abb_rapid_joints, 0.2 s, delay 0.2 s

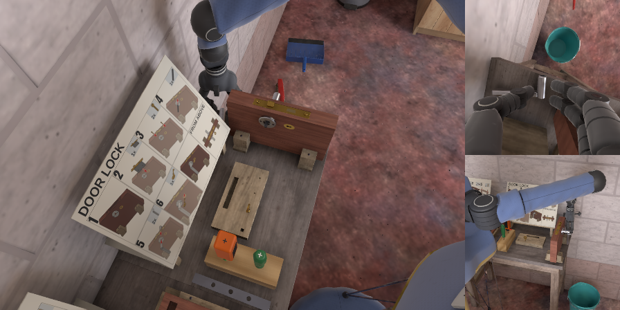R joints 100 37 -126 91 -61 7 -71, 819 -301 856, 0 -1 -100, -82 -57 1, 27, tips 0 -26 177, 15 24 178, -15 24 178. Torso joints 761. Base. Camera 355 164 1769, 32 -34 -89, -79 -62 -5
MoveAbsJ [99.7,36.9,-125.6,91.1,-60.6,6.5,-70.9], vmax, fine, tool0;
g_MoveTo 27.4;
Set_thumb [0.0,-26.1,177.1];
Set_index [15.2,23.8,178.1];
Set_middle [-15.2,23.8,178.1];
Set_torso [761.1];
Set_base [0.0,0.0,0.0];

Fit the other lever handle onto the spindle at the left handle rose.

MoveAbsJ [99.4,36.8,-125.5,91.0,-60.4,6.4,-70.8], vmax, fine, tool0;
g_MoveTo 27.2;
Set_thumb [0.0,-25.5,177.1];
Set_index [15.2,23.8,178.0];
Set_middle [-15.2,23.9,178.0];
